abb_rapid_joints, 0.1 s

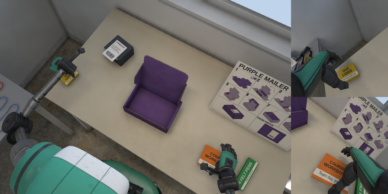R joints 40 106 -58 126 61 -28 49, 418 -378 55, 3 12 -99, 100 -4 3, 96, tips 15 -25 116, 21 116 118, 4 117 119, -12 115 116, -28 112 96. L joints 30 56 -14 103 20 -108 86, 484 481 81, 1 2 -100, -19 -98 -2, 83, tips 15 2 124, 21 -95 126, 4 -95 126, -13 -96 122, -27 -97 106. Torso joints 241. Base. Camera 161 -154 1197, 31 17 -93, 45 -89 -1
T_ROB_R: MoveAbsJ [40.2,105.9,-57.6,126.1,61.1,-28.1,49.1], vmax, fine, tool0;
T_ROB_R: g_MoveTo 96.0;
T_ROB_R: Set_thumb [15.1,-24.5,116.2];
T_ROB_R: Set_index [20.9,115.7,117.6];
T_ROB_R: Set_middle [4.1,116.7,118.5];
T_ROB_R: Set_ring [-12.2,115.4,116.2];
T_ROB_R: Set_little [-28.2,111.9,96.5];
T_ROB_L: MoveAbsJ [29.8,55.6,-14.1,102.6,20.5,-108.1,86.0], vmax, fine, tool0;
T_ROB_L: g_MoveTo 82.5;
T_ROB_L: Set_thumb [14.7,2.3,124.4];
T_ROB_L: Set_index [21.3,-95.3,125.7];
T_ROB_L: Set_middle [4.4,-95.2,125.6];
T_ROB_L: Set_ring [-12.6,-96.2,121.5];
T_ROB_L: Set_little [-27.3,-96.6,105.7];
Set_torso [240.5];
Set_base [0.0,0.0,0.0];

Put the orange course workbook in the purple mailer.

T_ROB_R: MoveAbsJ [40.0,105.1,-58.7,125.9,58.2,-27.8,51.2], vmax, fine, tool0;
T_ROB_R: Set_thumb [15.1,-21.5,118.2];
T_ROB_R: Set_index [21.0,114.2,119.1];
T_ROB_R: Set_middle [4.1,114.9,119.9];
T_ROB_R: Set_ring [-12.3,115.1,116.3];
T_ROB_R: Set_little [-28.3,111.9,96.4];
T_ROB_L: Set_thumb [14.7,2.2,124.4];
T_ROB_L: Set_index [21.3,-95.4,125.7];
T_ROB_L: Set_middle [4.5,-95.4,125.6];
T_ROB_L: Set_ring [-12.5,-95.7,121.4];
T_ROB_L: Set_little [-27.4,-96.4,105.9];
